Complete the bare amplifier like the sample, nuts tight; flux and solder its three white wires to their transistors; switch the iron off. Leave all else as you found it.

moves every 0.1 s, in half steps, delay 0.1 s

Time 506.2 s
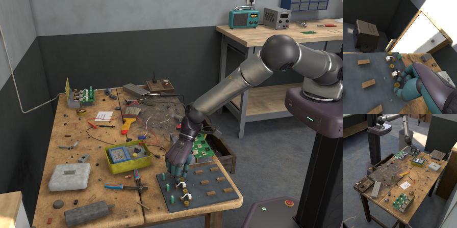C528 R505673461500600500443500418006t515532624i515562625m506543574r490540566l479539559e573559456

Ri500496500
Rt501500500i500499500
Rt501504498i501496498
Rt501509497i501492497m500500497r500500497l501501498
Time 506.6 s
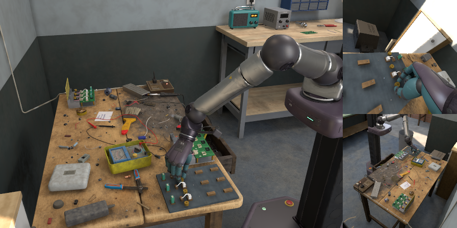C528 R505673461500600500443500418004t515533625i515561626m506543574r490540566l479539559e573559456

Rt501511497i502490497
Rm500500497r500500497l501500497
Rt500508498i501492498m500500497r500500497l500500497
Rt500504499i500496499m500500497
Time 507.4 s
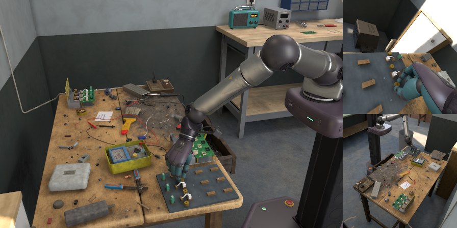C528 R505673461500600500443500418003t515534624i516560625m507544566r490541559l478540554e573559456

hold
R500496503
R500490503
R502476501
R502460504500498500500
R505440512500492500500e513470503
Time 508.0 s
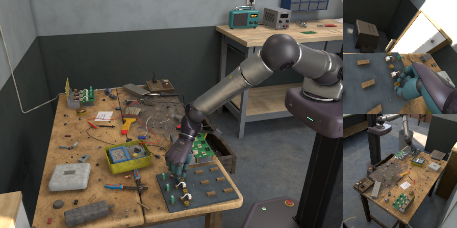C528 R505672461500600500443500418003t515534624i516560625m507544566r490541559l478540554e574559457

R508428525500480500500
R511424546500462500500
R515430568500444500500
R520448596498422499500i501496499m500500501r500501500
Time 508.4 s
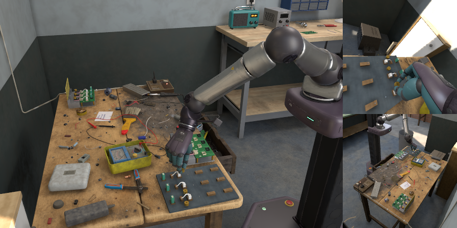C528 R506662463500600500450500414003t515534624i516560625m507544566r490541559l478540554e576553458

R525468613498406499500t501505498i501494498m500501500
R528490621498398499500t501506498i501493498m500501499r500501499l500501499
R528508618498402499500t501507498i501492497m500501498r500501498l500501498
R524518602498416499500t501509498i501492497m500500497r500501498
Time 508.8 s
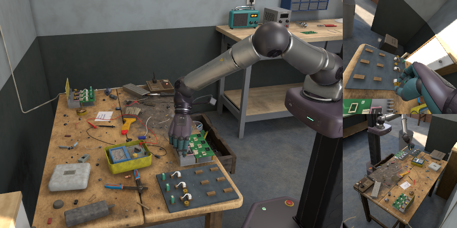C528 R509656478499600500492500400003t515534624i516559625m507545566r490542559l478541553e568553468

R521524581500434497500t501510497i501491497r500501498
R513522553500456497500
R508518531501474498500t501506499i501495499l500500499
R504510514500488500500t500502499i500497499m500500501l501500500
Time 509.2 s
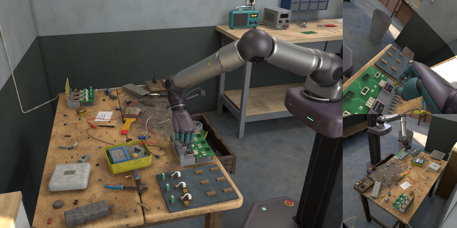C528 R512659492500600500531500405002t515535624i516559625m507545563r490543557l478541552e561560476

Rm500500502r500500501l501500501
Rr500499502l501499502
R502500501t501504499m500500502r500499502
hold
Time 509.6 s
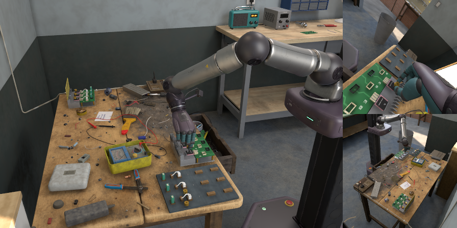C528 R512661494500600500537500407004t515533624i516559625m507544565r490542558l479541552e560562477

hold
hold
hold
hold
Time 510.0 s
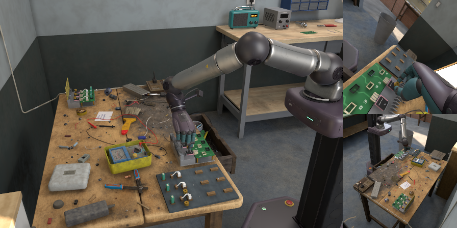C528 R512661494500600500536500407003t515534624i516560625m507544566r490542559l479540553e560562477

hold
R499502502
R497504500
R497506500
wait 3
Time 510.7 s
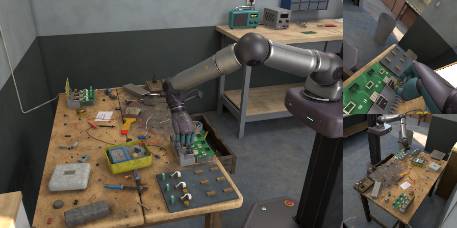C528 R512662493500600500536500407003t515534624i516560625m507544566r490542559l479540553e559563477

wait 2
R502500501
R502504501
R502508501
R502510501
R502512501
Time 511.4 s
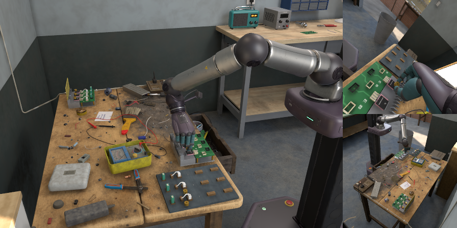C528 R511663493500600500536500407003t515534624i516560625m507544566r490542559l479540553e559563477

R502510501
hold
hold
Rt499504499r500500501l500500501
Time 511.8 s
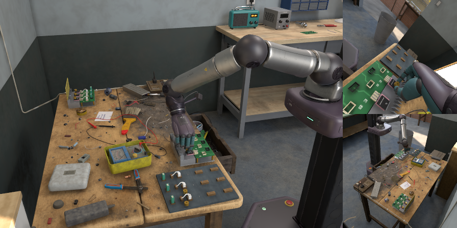C528 R511664493500600500536500407003t515534624i516560625m507544566r490542559l479540553e559564478

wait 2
Rt501506498i501495498m500500501r500500501
Rt500496500i500504500m500500502r500500502l500500501
Rt499495500i501505500m500500503l500500502
Rt495496500i505503500m500500503r500499502
Rt490501500i509499500m500500503r500499502l501499502
